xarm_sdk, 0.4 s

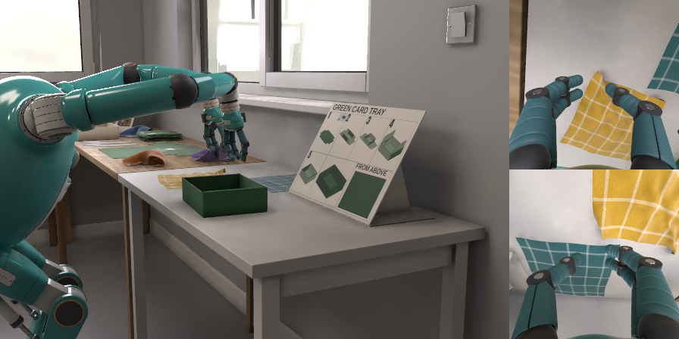R 664 -72 89, 18 0 -98, -20 98 -3, 32, tips 0 -25 146, 12 24 146, -12 24 147. L 665 135 90, 19 2 -98, 28 -96 3, 32, tips 0 25 145, 12 -24 146, -12 -24 146. Base. Camera 26 -1835 365, 36 92 -17, 93 -37 -1
right.set_servo_cartesian([664.4, -72.0, 89.2, -178.1, 10.0, -168.4])
right.set_gripper_position(216)
right.move_thumb(0.0, -25.2, 145.7)
right.move_index(11.5, 23.8, 146.4)
right.move_middle(-11.5, 24.1, 147.0)
left.set_servo_cartesian([664.5, 134.6, 90.5, 178.2, -10.9, 16.4])
left.set_gripper_position(218)
left.move_thumb(0.0, 25.2, 145.3)
left.move_index(11.5, -24.0, 146.2)
left.move_middle(-11.5, -24.4, 146.5)
base.move(0.0, 0.0, 0.0)

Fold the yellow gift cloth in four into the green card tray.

right.set_servo_cartesian([652.0, -73.5, 103.6, -178.0, 6.8, -152.6])
right.set_gripper_position(217)
right.move_thumb(0.0, -26.0, 145.8)
right.move_index(11.5, 24.4, 146.6)
right.move_middle(-11.5, 24.3, 147.0)
left.set_servo_cartesian([651.4, 135.8, 104.1, 177.8, -7.8, 30.8])
left.set_gripper_position(222)
left.move_index(11.5, -24.8, 146.2)
left.move_middle(-11.5, -25.0, 146.4)
base.move(0.0, -0.1, 0.0)
